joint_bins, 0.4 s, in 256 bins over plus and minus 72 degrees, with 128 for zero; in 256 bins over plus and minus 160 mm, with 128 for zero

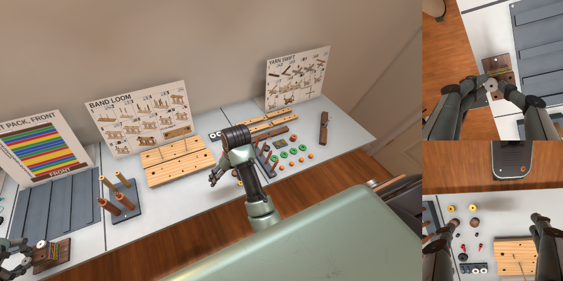R joints -1 -6 116 -6 -115 -93, 393 -216 135, 0 0 -100, 0 100 0, 126, tips 0 -75 146, 12 74 147, -12 74 147. L joints -8 52 95 52 -85 167, 386 494 101, 0 0 -100, 96 -29 0, 16, tips 0 17 146, 12 -16 147, -12 -16 147. Torso joints 887. Base. Camera 121 -27 787, 56 -23 -80, -38 -92 0

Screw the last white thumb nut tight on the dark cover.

128 128 128 128 128 128 255 128 128 128 128 128 128 128 128 128 128 128 128 129 128 125 0 128 124 127 128 131 127 128 131 128 128 128 128 128
